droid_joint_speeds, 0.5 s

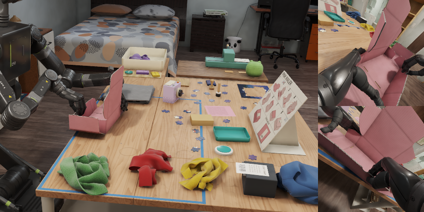R joints 51 26 -77 127 3 -98 74, 407 -28 795, 20 -1 -98, 97 11 20, 0, tips 17 40 123, 22 52 126, 6 51 125, -12 48 122, -27 48 109. L joints 32 21 -7 75 87 -80 -4, 506 132 791, -40 -78 -48, -89 46 0, 96, tips 15 37 106, 21 -130 106, 4 -130 109, -12 -131 104, -31 -125 83. Torso joints 231. Base. Camera 1050 -1658 1523, -14 92 -37, 98 17 4

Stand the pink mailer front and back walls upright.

[0.05, -0.02, 0.15, -0.13, 0.30, 0.04, -0.09, 1.00, 0.000, 0.000, 0.000, 0.000, 0.000, 0.000, 0.000, 0.000, 0.000, 0.000, 0.000, 0.000, 0.000, 0.000, 0.000, 0.00, 0.00, 0.01, -0.01, 0.01, -0.01, -0.02, 0.00, 0.000, 0.000, 0.000, 0.000, 0.000, 0.000, 0.000, 0.000, 0.000, -0.002, -0.002, 0.000, 0.000, 0.000, 0.000, 0.000, 0.000, 0.000, 0.000]
